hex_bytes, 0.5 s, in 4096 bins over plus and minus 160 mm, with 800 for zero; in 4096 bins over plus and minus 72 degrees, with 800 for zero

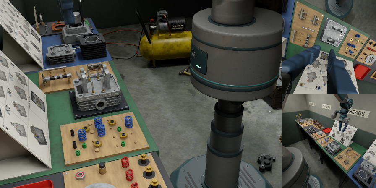R -247 342 1062, 3 100 -6, 38 -7 -92, 26. Base. Camera 635, -2 51 86, 100 4 0

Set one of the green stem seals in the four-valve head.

670DD7870762824700D2D800800800
